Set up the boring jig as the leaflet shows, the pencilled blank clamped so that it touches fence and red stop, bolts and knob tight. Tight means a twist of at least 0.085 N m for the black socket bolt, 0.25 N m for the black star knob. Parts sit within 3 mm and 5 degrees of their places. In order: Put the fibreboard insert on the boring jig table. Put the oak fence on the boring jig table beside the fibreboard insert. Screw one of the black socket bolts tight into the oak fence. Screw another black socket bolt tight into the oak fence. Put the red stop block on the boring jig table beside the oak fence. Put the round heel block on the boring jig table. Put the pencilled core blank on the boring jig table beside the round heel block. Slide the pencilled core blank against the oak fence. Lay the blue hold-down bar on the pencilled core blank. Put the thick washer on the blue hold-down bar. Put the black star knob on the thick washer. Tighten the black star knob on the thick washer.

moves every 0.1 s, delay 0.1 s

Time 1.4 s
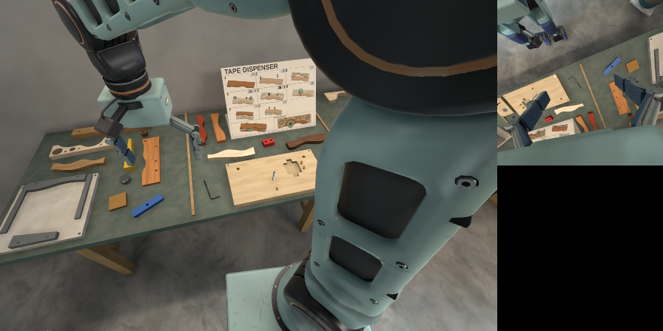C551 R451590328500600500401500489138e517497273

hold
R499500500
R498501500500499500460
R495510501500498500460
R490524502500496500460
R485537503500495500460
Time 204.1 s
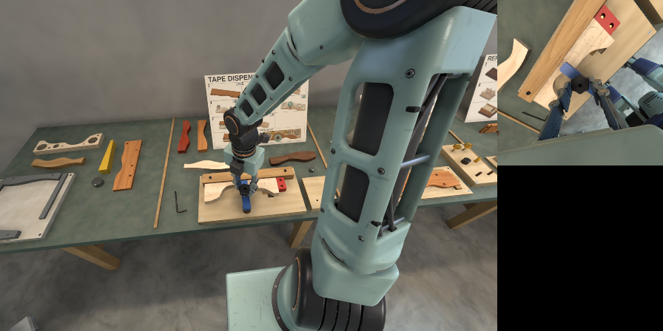C551 R496642342499600500575500434041e530503299

R500500500500556500500
R500500500500557500500
R500500500500556500500
R500500500500557500500
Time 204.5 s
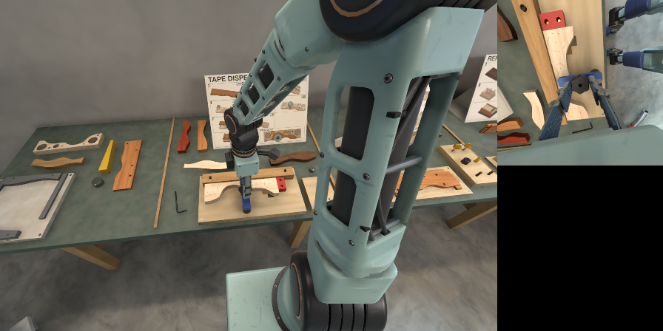C551 R496642342500600500501500400041e526503297

R500500500500556500500
R500500500500556500500
R500500500500556500500
R500500500500557500500
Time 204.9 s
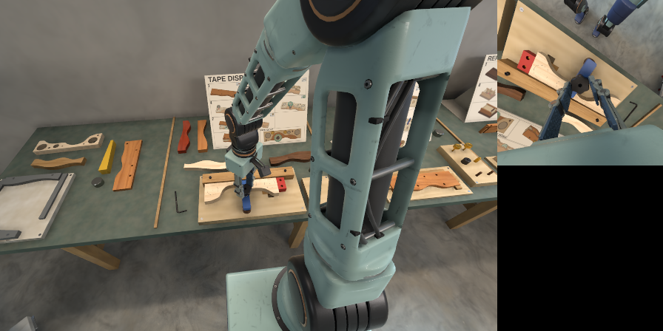C551 R497642343500600500426500433041e522502295

R500500500500556500500
R500500500500556500500
R500500500500556500500
R500500500500556500500
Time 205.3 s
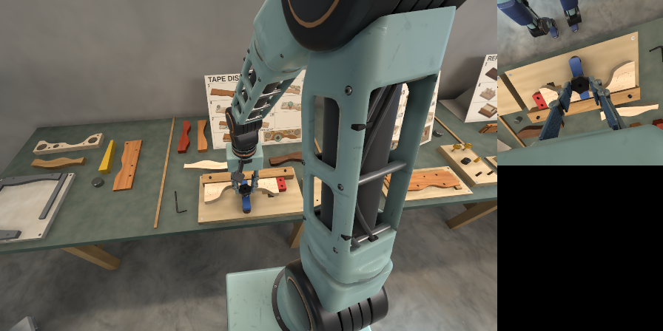C551 R497642343500600500401500511041e518502294

R500500500499556500500
R500500500499556500500
R500500500500557500500
R500500500500557500500
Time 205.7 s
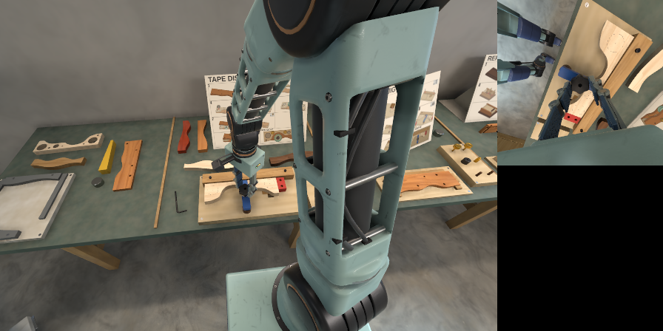C551 R497642343499600500442500582041e514502292

R500500500499556500500
R500500500499556500500
R500500500499555500500
R500500500499555500500
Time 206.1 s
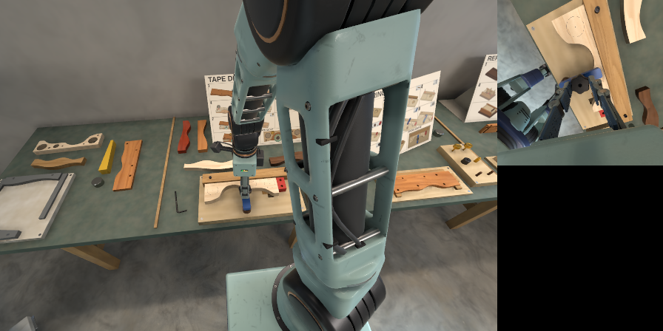C551 R497642343499600500522500598041e511502290

R500500500499546500500
R500500500499534500500
R500500500499520500500
hold
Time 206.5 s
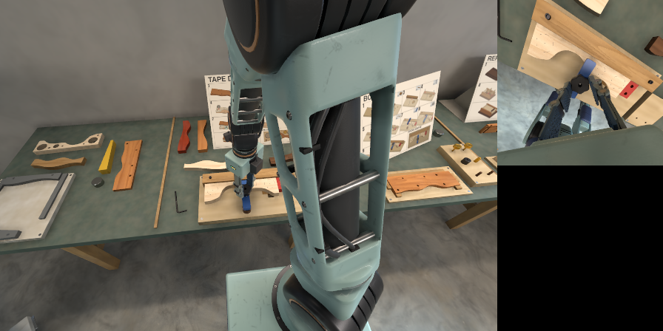C551 R497642343500600501567500574041e508503289

hold
hold
R500500500499506501500
R500500500499510501500
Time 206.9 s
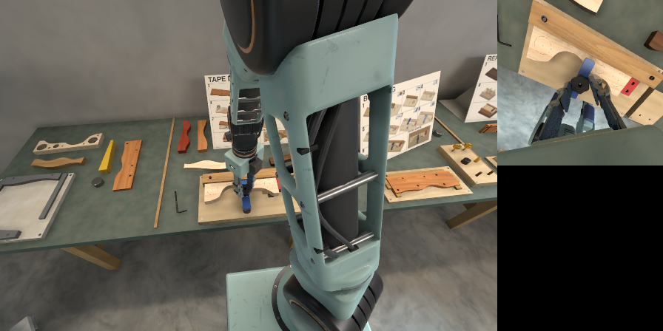C551 R497642343499600500569500572041e508503289

R500500500499508500500
hold
hold
R500500500500502500513
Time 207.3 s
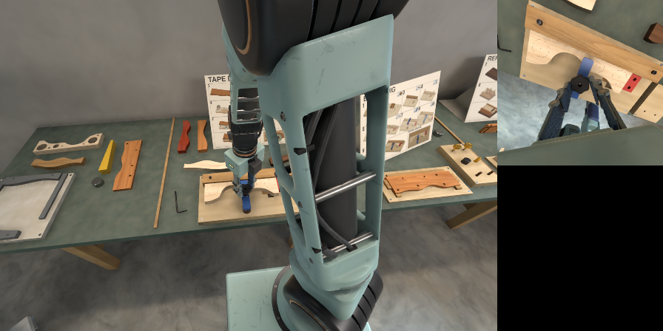C551 R497642343500600500573501568041e507503290

hold
hold
hold
R500499500500501500540
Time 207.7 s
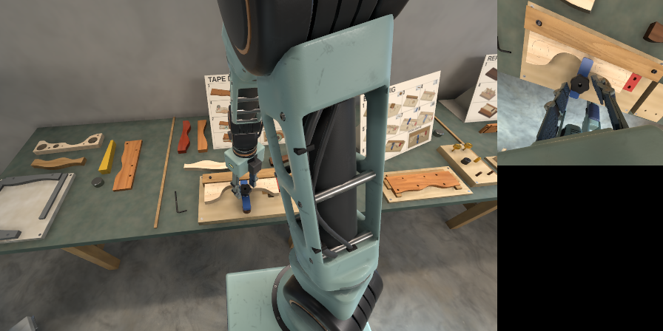C551 R497642343499600500574501567054e507503289

R500496500500500500540
R500490500500500500540
R500481500
R501472500
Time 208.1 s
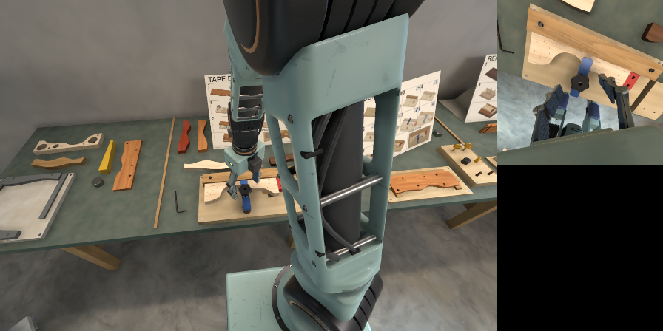C551 R497638343499600500575501567098e510501286

R500464500
R501460500
R501463500
R501469500
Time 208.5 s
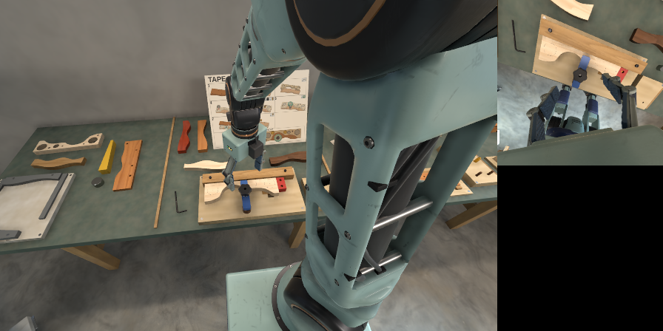C551 R497622343499600500574501567100e519497277

R500478500
R500486500
R500494500
hold
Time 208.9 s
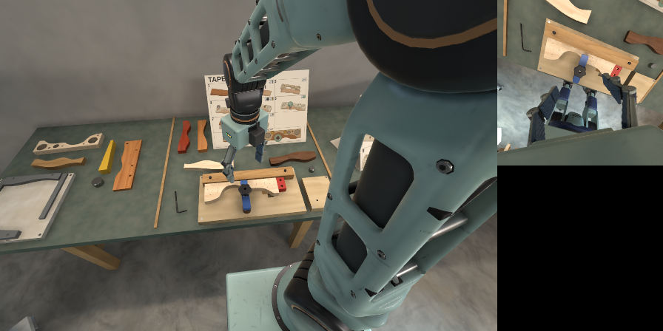C551 R497615343499600500574501567100e523497273

hold
hold
hold
hold
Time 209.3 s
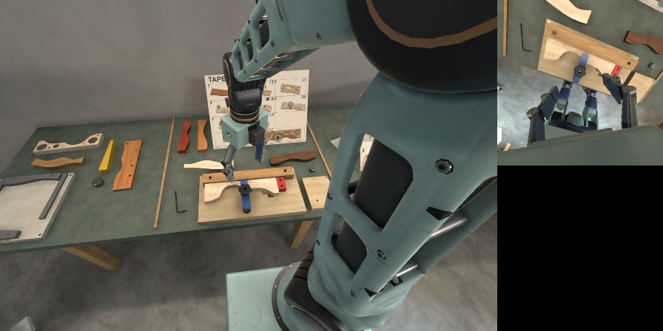C551 R497615343499600500574501567100e523497274

hold
hold
hold
hold
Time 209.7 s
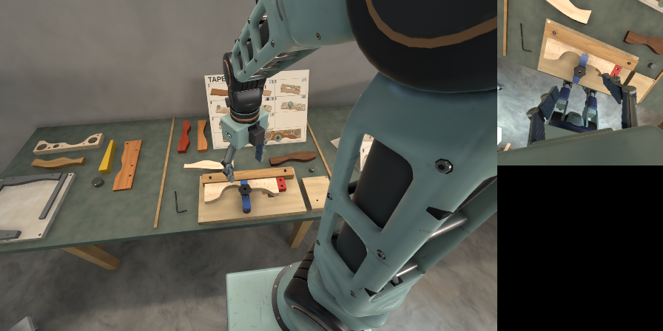C551 R497615343499600500574501567100e523497274

done
